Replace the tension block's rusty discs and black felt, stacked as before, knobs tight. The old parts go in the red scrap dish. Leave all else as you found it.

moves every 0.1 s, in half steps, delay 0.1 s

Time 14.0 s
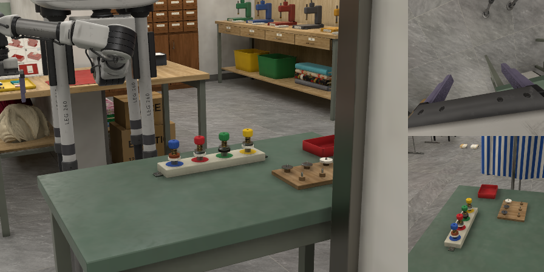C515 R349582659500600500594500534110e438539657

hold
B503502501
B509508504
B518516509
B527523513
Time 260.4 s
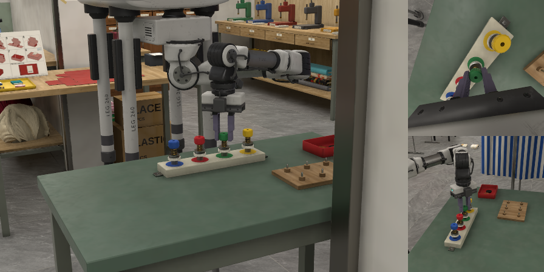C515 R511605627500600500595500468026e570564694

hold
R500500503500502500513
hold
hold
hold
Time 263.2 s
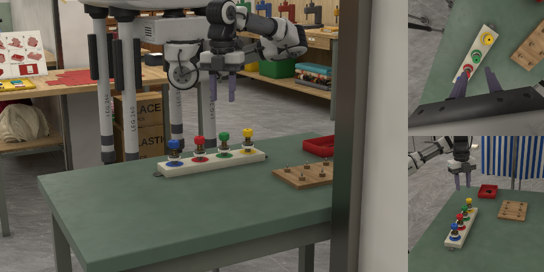C515 R511578628500600500594500465039e567545694

done
